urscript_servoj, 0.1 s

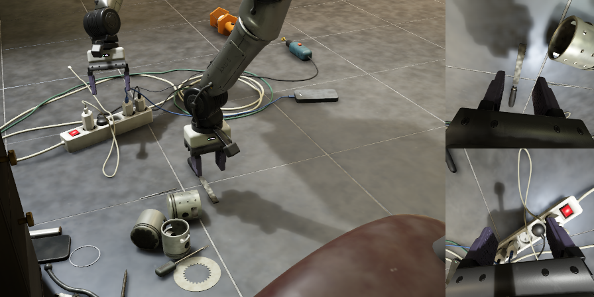R joints -7 24 -54 79 31 -35 -44, 195 -103 157, 8 41 -91, 98 -18 0, 78. L joints -16 28 -55 67 4 -35 -35, 54 251 83, 0 -1 -100, 100 -2 0, 46. Torso joints 17. Base. Camera 394 1196 747, -31 -79 -53, -92 38 -3
servoj([-0.1147, 0.4234, -0.9343, 1.3736, 0.5420, -0.6123, -0.7601]) # right
rq_move(43) # right
servoj([-0.2781, 0.4847, -0.9576, 1.1664, 0.0634, -0.6090, -0.6041]) # left
rq_move(131) # left
set_torso([0.017])
set_base([0.000, 0.000, 0.0000])

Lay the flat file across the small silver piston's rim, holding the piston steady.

servoj([-0.1143, 0.4244, -0.9341, 1.3742, 0.5431, -0.6127, -0.7605]) # right
servoj([-0.2430, 0.4391, -0.9691, 1.0379, 0.0740, -0.5363, -0.6195]) # left
rq_move(159) # left
